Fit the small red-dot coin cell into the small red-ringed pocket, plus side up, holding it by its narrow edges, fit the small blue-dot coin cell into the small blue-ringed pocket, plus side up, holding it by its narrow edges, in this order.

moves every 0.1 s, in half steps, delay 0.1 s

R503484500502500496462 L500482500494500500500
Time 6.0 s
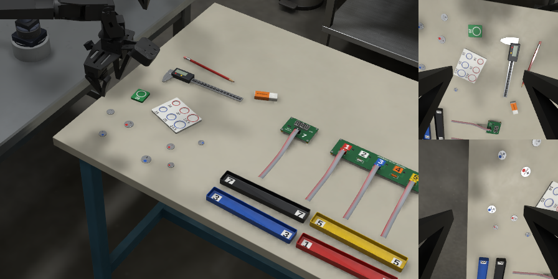C544 R453759549499600500546501589066 L475742613500600502547499588066

R520494498502492493500
R546508494502482490500
R573530488500472489500
R592548479499466487500
R603564473499462487500
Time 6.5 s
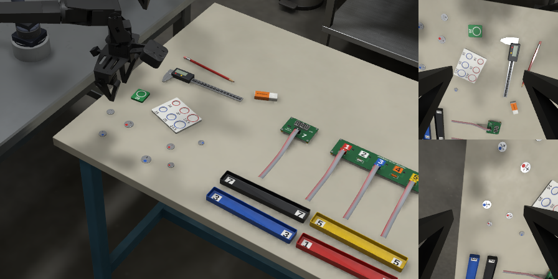C544 R459762549501600500536500593066 L475742613500600502547499588066

R609576471499458487500
R613584472501458486500
R613584475501458486500
R607584481502460487500
R598582486502462487500
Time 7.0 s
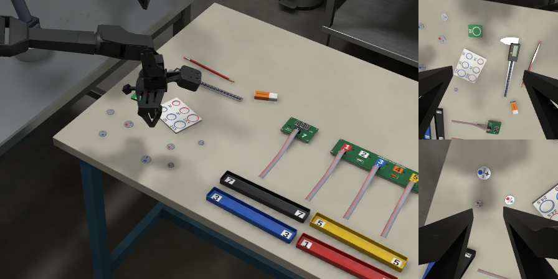C544 R479781544506600500505499600028 L475742613500600502547499588066

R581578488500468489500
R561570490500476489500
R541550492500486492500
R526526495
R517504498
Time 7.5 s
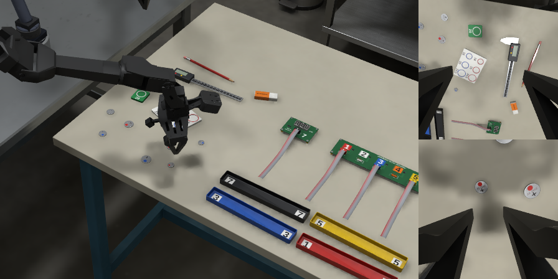C544 R490798541509600502486500599028 L475742613500600502547499588066

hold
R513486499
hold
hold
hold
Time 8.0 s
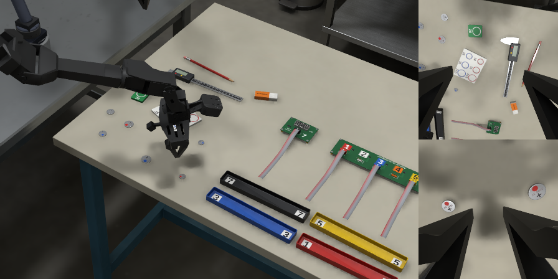C544 R491800541509600502486500599028 L475742613500600502547499588066

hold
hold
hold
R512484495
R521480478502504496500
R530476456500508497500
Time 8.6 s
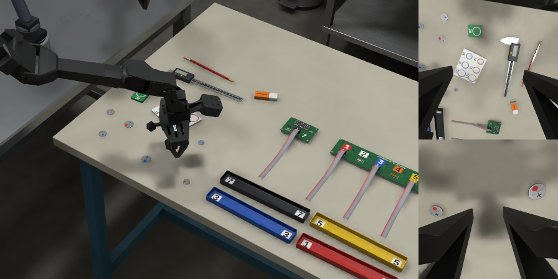C544 R491800541509600502486500599028 L475742613500600502547499588066

R540478431500512497500
R543484414499514499500
R540498420500514497500
R533508435499512499500
R523506460500508497500
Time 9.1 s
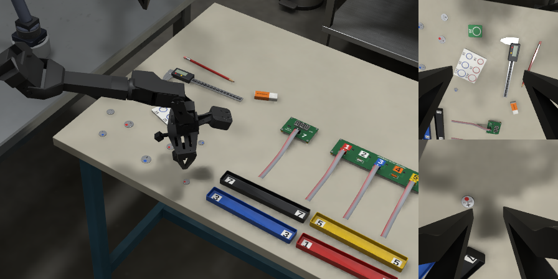C544 R497800530508600501493500600028 L475742613500600502547499588066

R515498484
hold
hold
hold
R514492506500500494500
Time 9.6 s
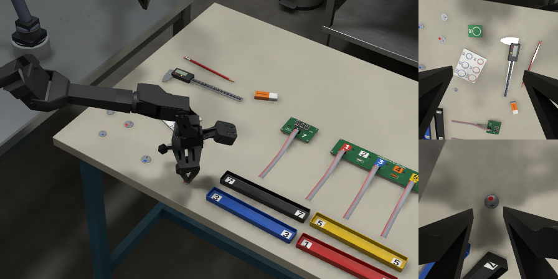C544 R498803525508600501496500600028 L475742613500600502547499588066

R515500511499500493500
R514508512
R509510510500500494500
R505510509500498497500
R503512506500500500500
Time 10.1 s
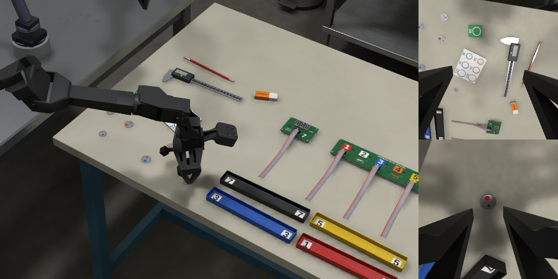C544 R499806526509600500496500600028 L475742613500600502547499588066

hold
R504496504
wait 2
R508484503
R511478503500500494486
hold
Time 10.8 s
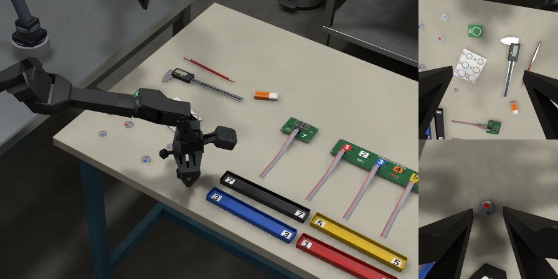C544 R499808526508600500496500600028 L475742613500600502547499588066

hold
L500482500
R511476503500500494497
hold
R511474503502500493500
R514456503502500490500
R520438507502498487500
R516428523502494482500
R512420549504486478500
R508418580507480472500
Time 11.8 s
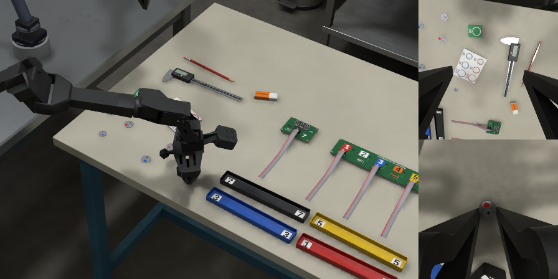C544 R499808526509600501496500600016 L475742613500600502547499588066

R503424603506476471500
R496430620507476469500
R492434627507476469500
R493436634508476468500
R495440637508474468500
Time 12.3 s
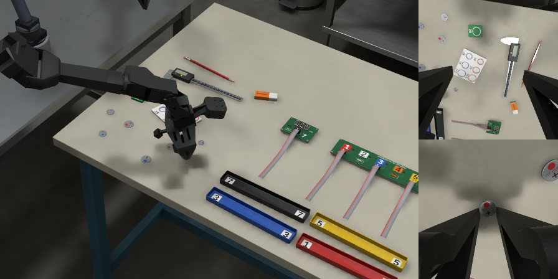C544 R497802544521598506482498598016 L475742613500600502547499588066

R499442642508474468500
R502448644507474469500
R501464640507476472500
R497478633505476473500
R497482624507478475500
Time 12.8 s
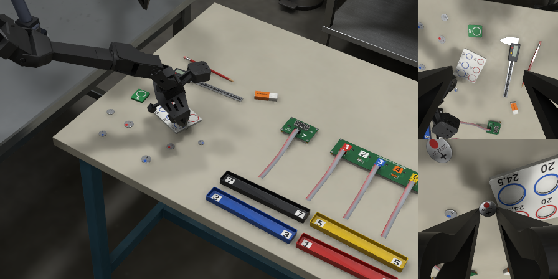C544 R494801571534593515465498594016 L475742613500600502547499588066

R501482616505480476500
R500490600505486482500
R503492584
R507490558505496490500
R511486533
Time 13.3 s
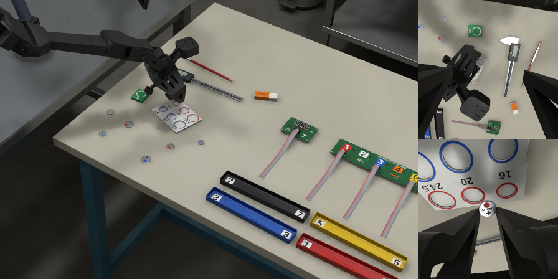C544 R492801593542588522453501588016 L475742613500600502547499588066

hold
R515478508
hold
hold
R503488500500500497500
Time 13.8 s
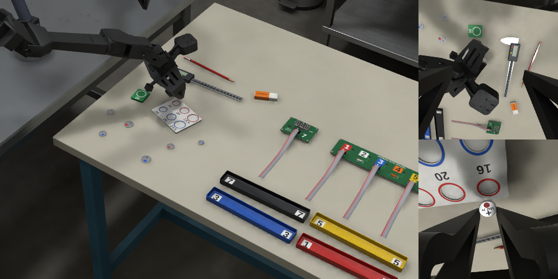C544 R492802596542588522452501588016 L475742613500600502547499588066

R495498494499500501500
R490504493498500504500
R490504493497500506500
R495500494
R497500497
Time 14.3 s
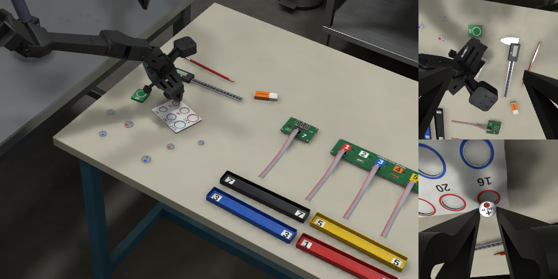C544 R490804595540589521452501588016 L475742613500600502547499588066

R500496497500500500500
R500494500499500501500
R501492499
hold
R504488502
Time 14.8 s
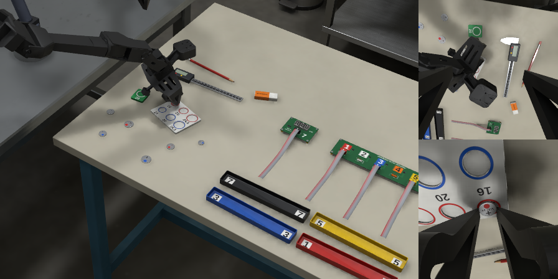C544 R489806595538590520452501588016 L475742613500600502547499588066

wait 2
R511462503503500494500
R515438505506500489500
R517432506508500488500
R519434509509500486500
R515456508507502490500
R508486503503502494500
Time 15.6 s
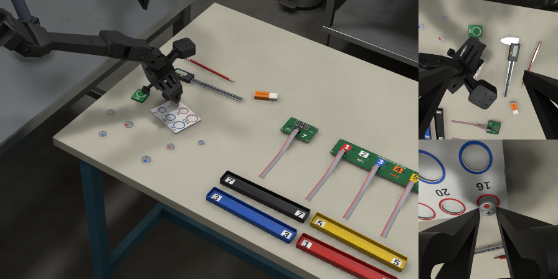C544 R489805595539590521452501588016 L475742613500600502547499588066

R506494500501502499500
R504496499
R500498497500500500500
R500494497499500501500
R499494496
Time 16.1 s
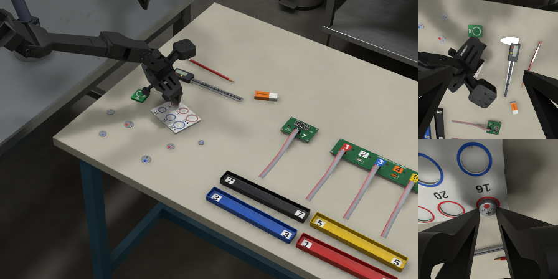C544 R489806595539590521453500588016 L475742613500600502547499588066

R499492496499500501500
hold
hold
R504484499500500497500
R507476499502500496500
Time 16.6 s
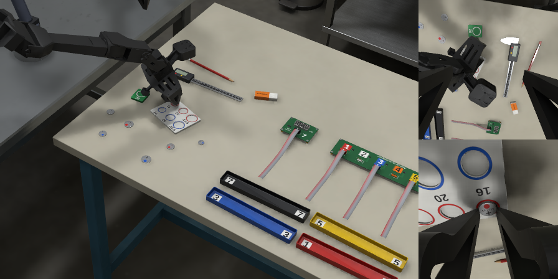C544 R489806595538590520453500588016 L475742613500600502547499588066

R508476500
R508476500503500494505
hold
hold
R506476500502500496500
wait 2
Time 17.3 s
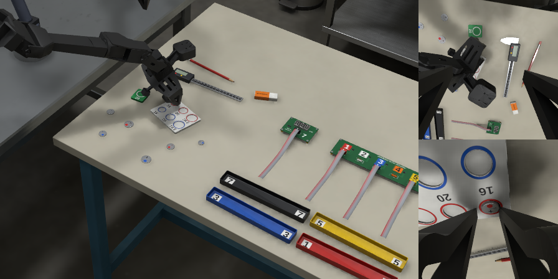C544 R489806594539590520453500588021 L475742613500600502547499588066

R506474500502500496493
hold
hold
R507474499502500496497
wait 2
R511452500503500492500
R513434502505500487500
R514430503
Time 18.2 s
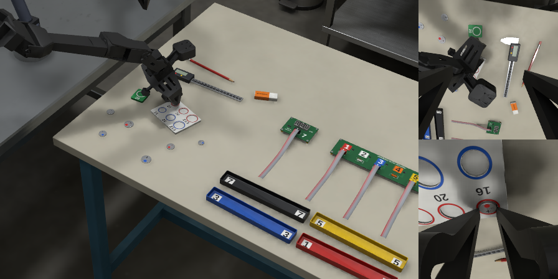C544 R489806594539590520453500588016 L475742613500600502547499588066

R515430505
hold
hold
R514436503506500489500
R514432503
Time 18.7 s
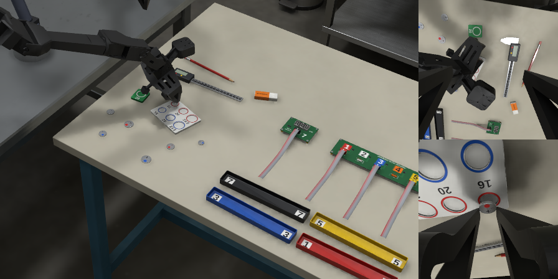C544 R489804594540589521452501588016 L475742613500600502547499588066

R513442502501502499500
R510460502495506513500
R511468503492508521500
R506488503490508528500
R506492503489506526500
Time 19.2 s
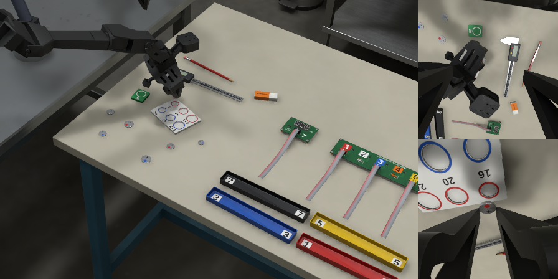C544 R489801594533593517455500589016 L475742613500600502547499588066

R504486504492506521500
R506484503
R506482503
hold
hold
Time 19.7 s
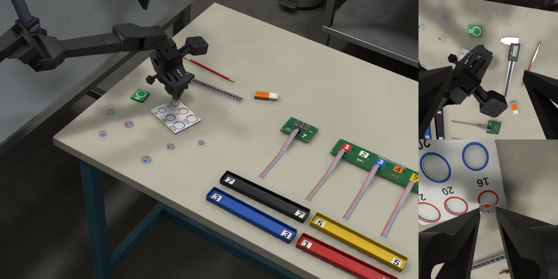C544 R489802594521597510457500590016 L475742613500600502547499588066

hold
R508488503
R510494505
R510498505
R511500506
R511496506
R508494506
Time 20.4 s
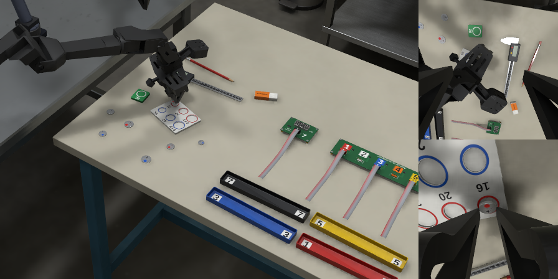C544 R489805594520597510457500590016 L475742613500600502547499588066

R510490507
R510488507503500494500
R508490506503500494500
R511488506
hold
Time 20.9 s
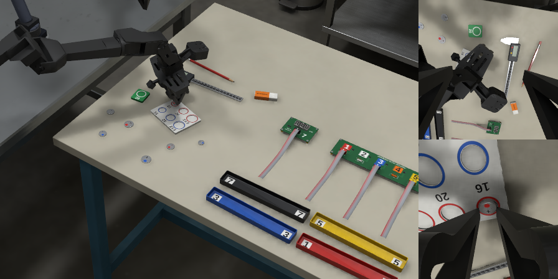C544 R490806595522597511457500590016 L475742613500600502547499588066

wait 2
R508482503
R508480503
R507478502
R507478502502500496505
hold
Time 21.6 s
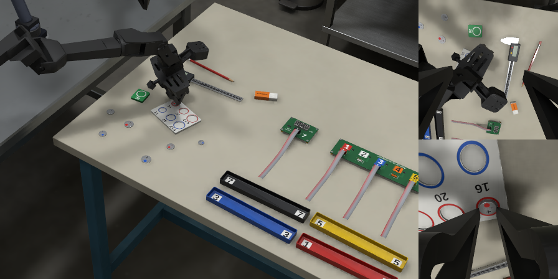C544 R490806595522597511457500590016 L475742613500600502547499588066

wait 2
R513454505503500492500
R518432502505500487500
R525420486506504486500
R534410463506510483507
R548410434508514479500
R558420409508518479500
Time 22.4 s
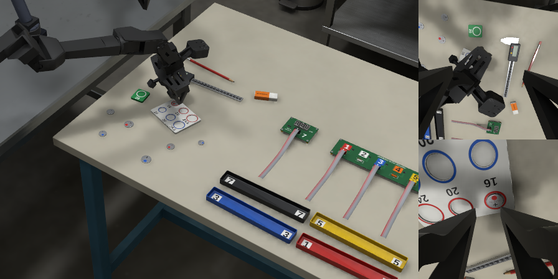C544 R491803592524596511459500591027 L475742613500600502547499588066

R564432392508518479500
R564444387507518480500
R559466389506516483500
R553484398506516486500
R553488416506512486500
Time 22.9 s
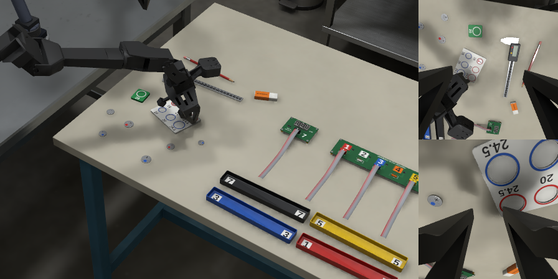C544 R501802571532594510470500595028 L475742613500600502547499588066

R552484436505510485500
R540486461
R529488484
R520484498
hold
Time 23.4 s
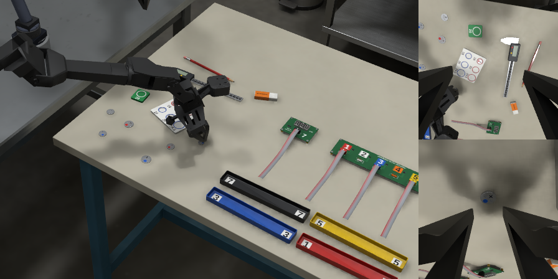C544 R507804559537593509476500597028 L475742613500600502547499588066

hold
R511478503
R510480502
R506488503502500496500
R499498501500500500500
R496506501
R496512501500500503500
R499512501
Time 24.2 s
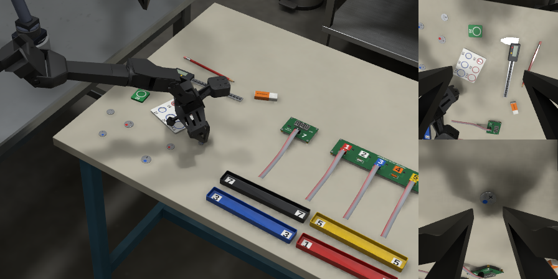C544 R507805560537593509475500597028 L475742613500600502547499588066

R500508500
R503500500500500500500
R504496502
hold
hold
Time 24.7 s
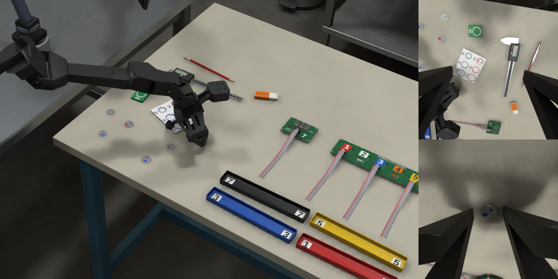C544 R506808559535593509475500597028 L475742613500600502547499588066

R508466503502500493500
R513440505503500489500
R515432505503500486500
R518434505503500486500
R515458505503500489500
R510490502502500496500
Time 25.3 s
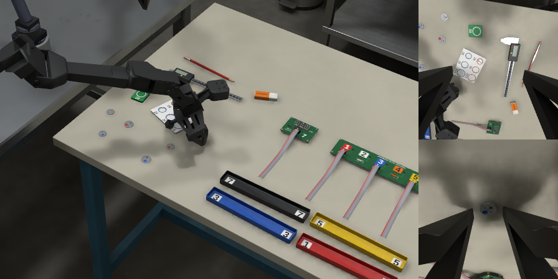C544 R506807559536593509475500597028 L475742613500600502547499588066

R506498500
R504500502
R506496500
hold
R506494500
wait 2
R506488500
R506484500502500496486
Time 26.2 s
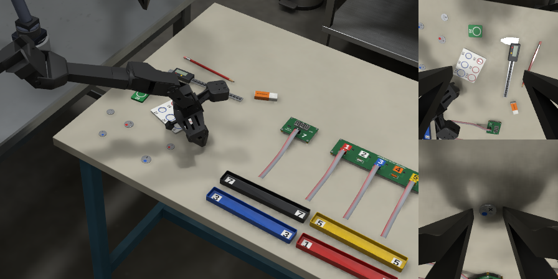C544 R506808560536593509475500597028 L475742613500600501547499588066

R506482500
R507482496
hold
R509478489
R515458492502502493497
R517438495502502490500
R508430509499498496500
R493424525496494504500
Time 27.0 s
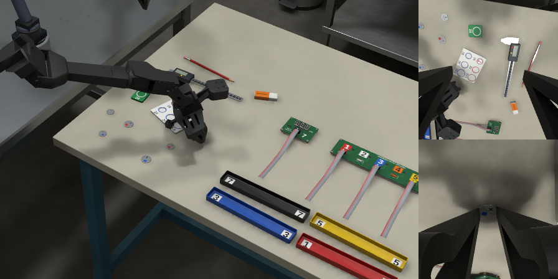C544 R506808561536593510474499597016 L475742613500600501547499588066

R472410553495490510500
R454410580494486514500
R436436599492484518500
R429456606492484521500
R425466601492484521500
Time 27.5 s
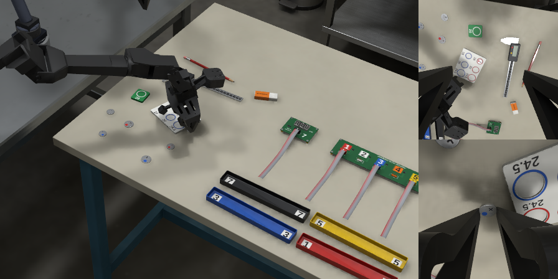C544 R498804568523597507469501595016 L475742613500600501547499588066

R427474592492486521500
R436488575492490518500
R451494559495492513500
R467498535497496508500
R482500516
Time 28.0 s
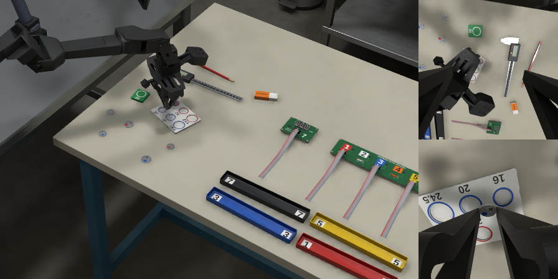C544 R483802586506600502460501592016 L475742613500600501547499588066

R496498504
hold
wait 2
R507490502502500496500
R511494500500500494500
R513496502
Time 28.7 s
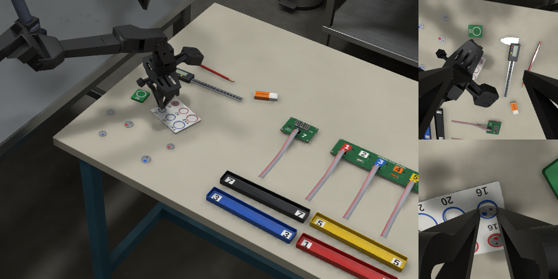C544 R480804588504600501459501591016 L475742613500600501547499588066

R513496502500500494500
R513492505
R513488505
R514486506
R514486506505500493500
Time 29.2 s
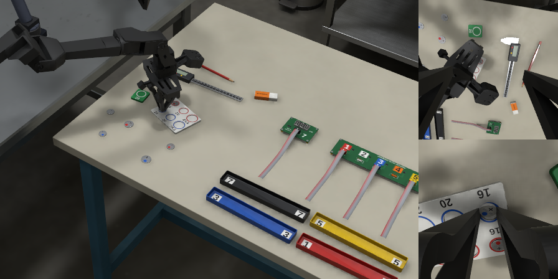C544 R480806587504600500459502591016 L475742613500600501547499588066

R514486506
R514486506503500492500
hold
hold
hold
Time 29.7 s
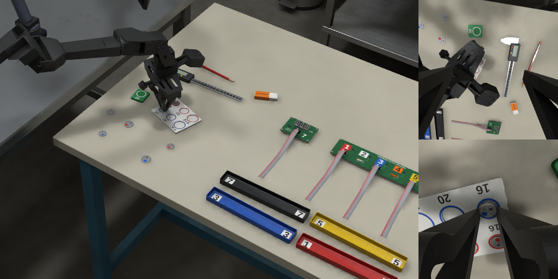C544 R482806588507600501459502591016 L475742613500600501547499588066

hold
R507484502
R508482503
hold
R507482502502500496505
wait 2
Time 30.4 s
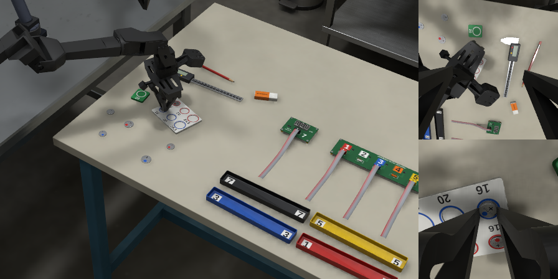C544 R482807588507600501459502591020 L475742613500600501547499588066

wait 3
R513456505503500492500
R517432506506500489500
R508408503
R499384499506500492540
R482364489506502492540
R468362480506502495540
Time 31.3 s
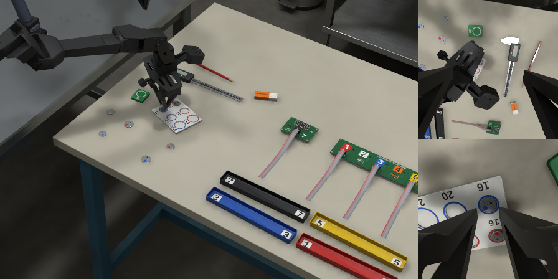C544 R481802588507600501459502591021 L475742613500600501547499588066

R457370477505502493540
R454386477505502493540
R467412484505502493540
R486436494506500492540
R497452500506500492532
